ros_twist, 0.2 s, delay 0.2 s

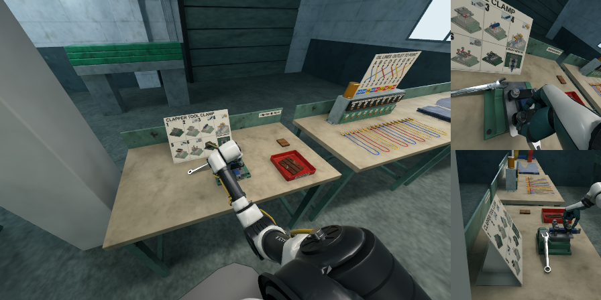R 527 -364 994, 11 8 -99, 60 -80 0, 16, tips 15 25 125, 15 68 126, 7 44 70, -10 41 63, -21 39 56. Base. Camera 63 -50 1568, 65 -41 -65, -53 -85 0

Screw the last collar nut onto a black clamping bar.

twist: {linear: {x: 0.001, y: 0.000, z: -0.002}, angular: {x: -0.46, y: 0.09, z: 1.96}}
gripper: {position: 0.015}
thumb: {thumb_x: 0.000, thumb_y: 0.000, thumb_z: 0.000}
index: {index_x: 0.000, index_y: 0.000, index_z: 0.000}
middle: {middle_x: 0.000, middle_y: 0.000, middle_z: 0.005}
ring: {ring_x: 0.000, ring_y: 0.000, ring_z: 0.000}
little: {little_x: 0.004, little_y: 0.000, little_z: 0.005}
cmd_vel: {linear: {x: 0.000, y: 0.000}, angular: {z: 0.00}}
